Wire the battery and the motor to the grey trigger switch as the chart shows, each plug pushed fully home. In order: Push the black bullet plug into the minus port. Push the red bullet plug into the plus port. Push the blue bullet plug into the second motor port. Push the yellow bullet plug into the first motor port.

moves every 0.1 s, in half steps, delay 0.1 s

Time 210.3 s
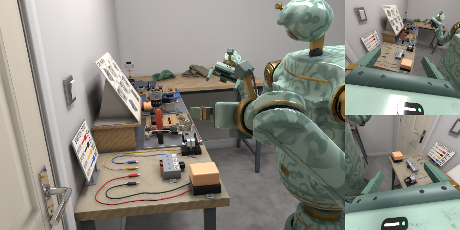C518 R546565549463531413411463525110e602611587 L521547407470521593595514527110e591584345

hold
R502494500e509492505 L502494500
R502484500e522476511 L502484500e509476495
R504470501e530458514 L504468499e515454492
R504458501e530446516 L504456499500500502500e515442494
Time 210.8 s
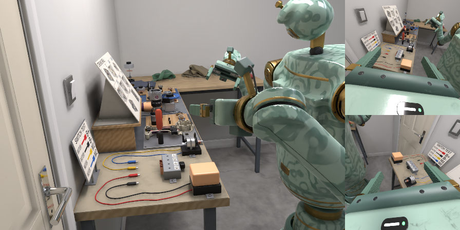C518 R547562549463531413411463525110e604608589 L521545407470521593595514527110e591582344

R504448499500500502500e525438519 L504448499e511438494
R502446500e517438518 L502446500e506440497
R500452500e514446512 L500452500e506446499
R500458500e515450508 L500458500e506450501
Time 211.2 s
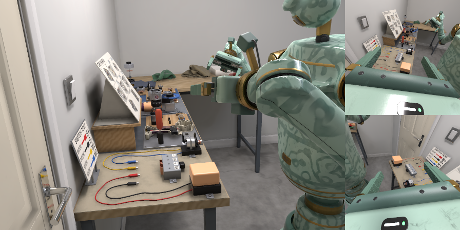C518 R547551549462531413411462525110e608596592 L522534407470521593595515527110e593569343

R500458500e515450506 L500460500e506452501
R500454500e513446508 L500456500e506448501
R500456500e513448506 L500456500e506450501
R500456500e513448506 L500456500e506448501
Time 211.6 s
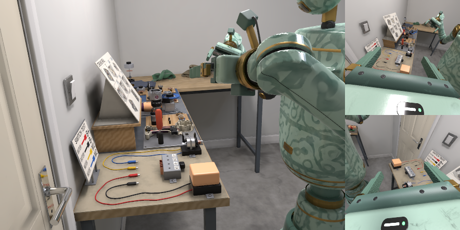C518 R547542549462531413411462525110e611585594 L522525407470521593595515527110e595558343

R500456500e513448508 L500456500e504450501
R500456500e511448509 L500456500e504450499
R500458500e511450507 L498460500e504452501
R500466500500500498500e515452504 L498466500e508454501
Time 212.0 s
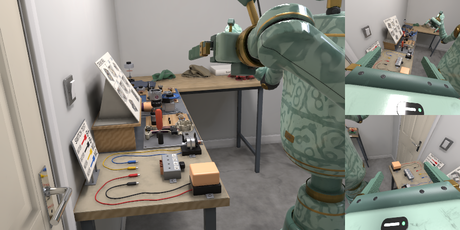C518 R547532549462531413411462525110e614571596 L521515407470521593595515527110e596545344

R500476500e518460502 L500476498500500498500e510462501
Re514476502 Le508476499
R500498500
L498500500
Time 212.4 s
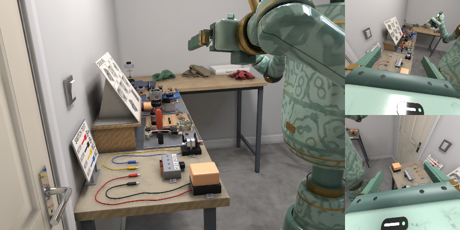C518 R547529549463531413411463525110e617565596 L521512407471521593595514527110e597540344

hold
hold
hold
B503501508
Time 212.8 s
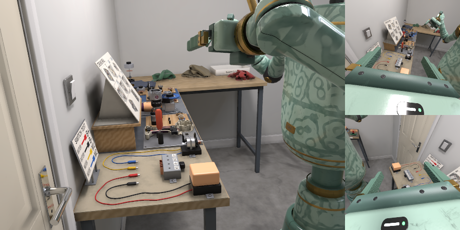C518 R547529549463531413411463525110e617565597 L521512407471521593595514527110e597540344

R500498500 B508502522
B513503538
B518504552
B522506563
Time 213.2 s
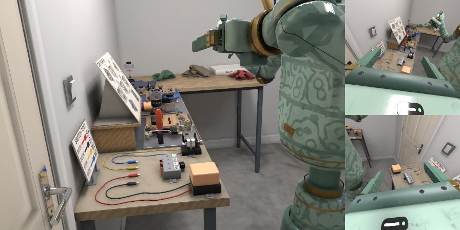C518 R537529542469531410409463518110e607565595 L523512398463521591593514534110e602540341

B524507569
B524507570
B523506568
B521506560
